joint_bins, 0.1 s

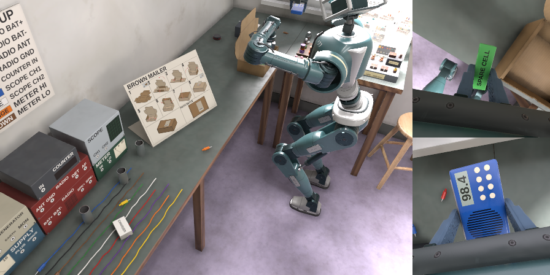R joints 91 82 -74 78 67 -101 76, 410 -645 163, 4 -34 -94, -100 -10 -1, 76. L joints 106 22 -92 110 95 -92 109, 399 39 145, 17 6 -98, 35 -94 0, 23. Torso joints 277. Base. Camera -88 1557 1083, 34 -64 -69, -88 -47 0

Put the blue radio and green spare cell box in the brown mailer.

128 128 128 128 128 128 128 152 125 117 128 119 125 130 119 0 128 128 128 128
